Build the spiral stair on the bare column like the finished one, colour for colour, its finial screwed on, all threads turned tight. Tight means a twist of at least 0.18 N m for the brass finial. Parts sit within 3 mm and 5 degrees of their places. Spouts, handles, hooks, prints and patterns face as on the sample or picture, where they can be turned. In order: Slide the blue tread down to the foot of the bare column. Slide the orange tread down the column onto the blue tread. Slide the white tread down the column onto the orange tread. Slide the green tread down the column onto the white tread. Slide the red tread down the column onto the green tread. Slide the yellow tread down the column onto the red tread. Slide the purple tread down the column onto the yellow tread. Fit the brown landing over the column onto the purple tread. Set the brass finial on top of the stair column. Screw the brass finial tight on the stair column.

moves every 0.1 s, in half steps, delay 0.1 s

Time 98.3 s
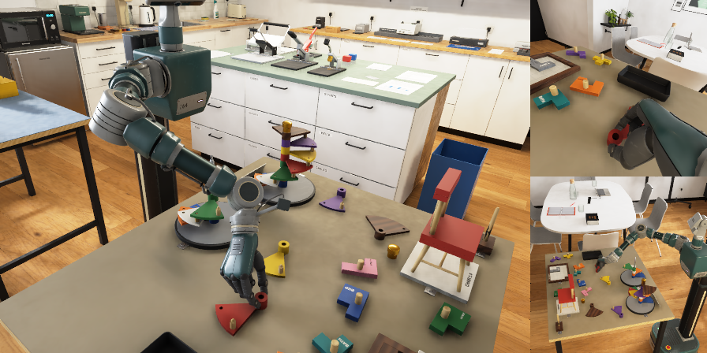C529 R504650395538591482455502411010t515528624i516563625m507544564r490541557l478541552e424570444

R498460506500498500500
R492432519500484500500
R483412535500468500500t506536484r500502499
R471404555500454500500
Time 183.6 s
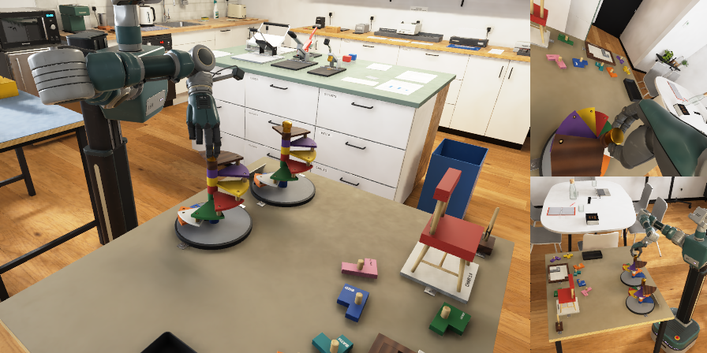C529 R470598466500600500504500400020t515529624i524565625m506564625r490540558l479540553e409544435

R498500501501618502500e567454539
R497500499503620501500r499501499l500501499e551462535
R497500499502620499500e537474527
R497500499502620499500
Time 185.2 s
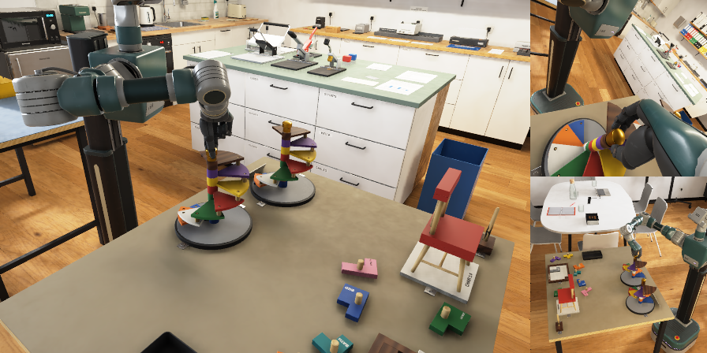C529 R470598466499600499515501599019t508530623i524563624m504565625r490543556l478542551e391560429

R501498502502586496500t516536484i497484494m501480491
R503498501501556497500
Rt519535483
R501498502
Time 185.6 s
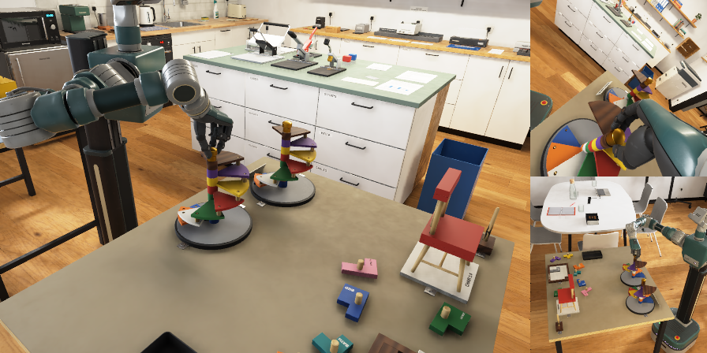C529 R470598466499600500553500585019t507530623i525563624m507566625r490543556l478542551e383567428

Rt520536483i496484494m498479490
Rt517533486i496485494m498481491
R501496502t509515496i498493498m500491497
Rt500499500i501500500m501500500
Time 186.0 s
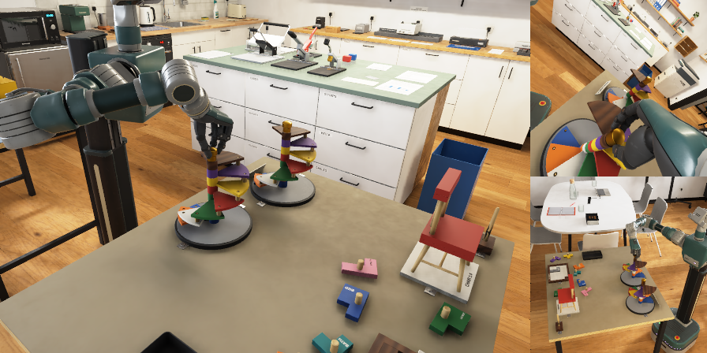C529 R470598466500600500553500585019t507530623i525563624m506566625r490543556l478542551e383567428

R500494500t500499500i500501500m501501500
R498494501t500499500i500502500m500502500
R498492501t500499500i499502500m500502500
R498486504t500497500i500503500m500503500
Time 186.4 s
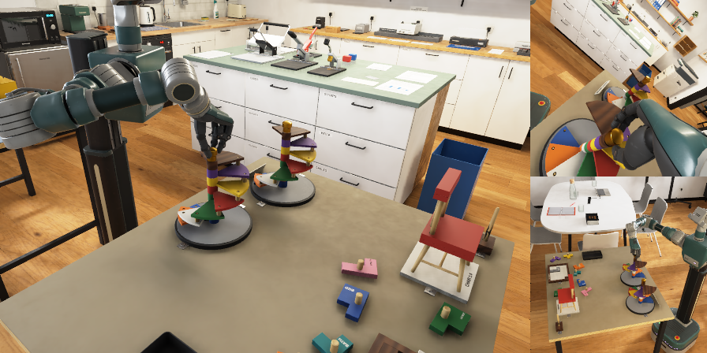C529 R470597465500600500554500584024t507528623i526567625m507569626r490543556l478542551e383567428

R494462506500496500500t504490501i500510500m500508500r500498503l501498502
R489436509500488500500t506486501i499516500m500513500r500499503l500499503
R476426519500470500500t506489501i498510501m500509500r500498506l501498505
R463430527500450500500t504494500i499504500r500499504l500499503
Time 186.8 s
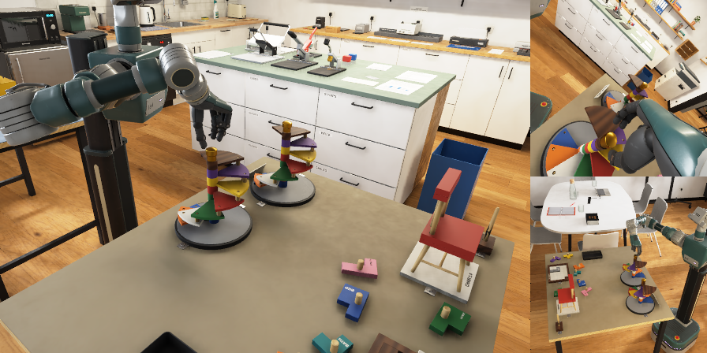C529 R468586467500600500545500589050t512515624i524581625m507580626r490542560l478540554e385564428

R454438532500438500500m499500500r500500502l501498503
R454442532500436500500t502499500r500500502l501499503
R461456528500448500500
R473470521500462500500r500500502
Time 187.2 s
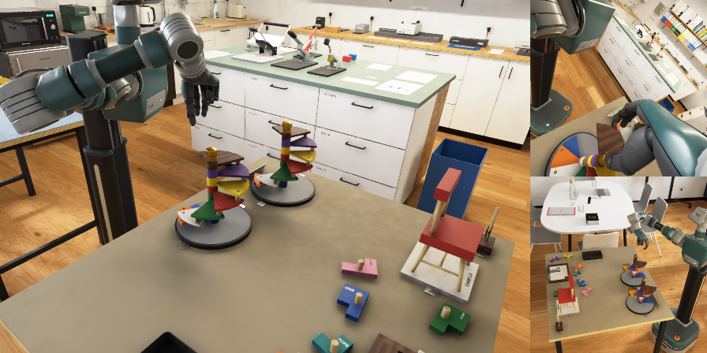C529 R459575472501600500505500600052t515513624i524580625m506580626r490541563l479539558e390558429

R484484512499480503500i499500500r500500502l500500501
R491492505499492503500
hold
Rr500499501
